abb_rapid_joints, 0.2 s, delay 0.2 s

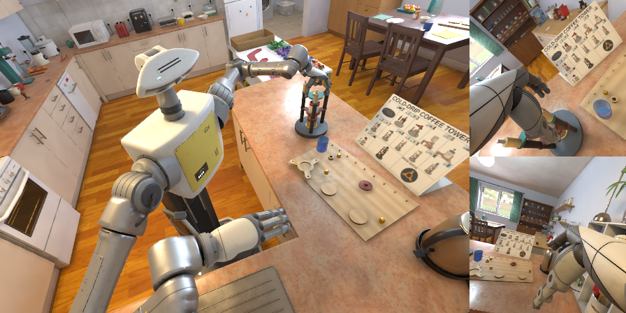R joints 11 70 10 138 -88 46 -157, 410 -167 417, 18 61 -77, 74 43 52, 104, tips 9 -10 133, 25 112 135, 7 113 135, -11 113 131. L joints -40 73 47 130 58 -79 52, 375 640 317, 1 2 -100, -82 -57 -2, 82, tips 11 -2 134, 26 -100 135, 7 -99 135, -11 -43 71. Torso joints 881. Base. Camera 529 -396 927, -40 58 -71, 88 45 -13
T_ROB_R: MoveAbsJ [10.9,70.3,10.1,137.7,-87.6,45.6,-157.4], vmax, fine, tool0;
T_ROB_R: g_MoveTo 103.7;
T_ROB_R: Set_thumb [8.8,-10.0,133.1];
T_ROB_R: Set_index [24.9,112.3,134.9];
T_ROB_R: Set_middle [6.5,112.7,135.3];
T_ROB_R: Set_ring [-11.4,113.1,131.3];
T_ROB_L: MoveAbsJ [-40.4,73.4,47.4,130.5,58.1,-79.4,52.3], vmax, fine, tool0;
T_ROB_L: g_MoveTo 81.5;
T_ROB_L: Set_thumb [10.6,-1.8,134.1];
T_ROB_L: Set_index [25.6,-99.7,135.4];
T_ROB_L: Set_middle [7.0,-99.3,135.4];
T_ROB_L: Set_ring [-10.8,-43.3,71.1];
Set_torso [881.1];
Set_base [0.0,0.0,0.0];

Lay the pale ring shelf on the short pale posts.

T_ROB_R: Set_thumb [8.8,-9.9,133.1];
T_ROB_R: Set_index [24.9,112.2,134.9];
T_ROB_R: Set_middle [6.5,112.7,135.4];
T_ROB_R: Set_ring [-11.4,113.0,131.4];
T_ROB_L: MoveAbsJ [-39.6,70.2,37.8,135.3,55.9,-69.3,42.9], vmax, fine, tool0;
T_ROB_L: g_MoveTo 103.7;
T_ROB_L: Set_thumb [9.1,10.6,133.6];
T_ROB_L: Set_index [25.7,-112.5,135.4];
T_ROB_L: Set_middle [7.0,-112.9,135.5];
T_ROB_L: Set_ring [-10.8,-43.3,71.2];
Set_base [0.0,-0.1,0.0];
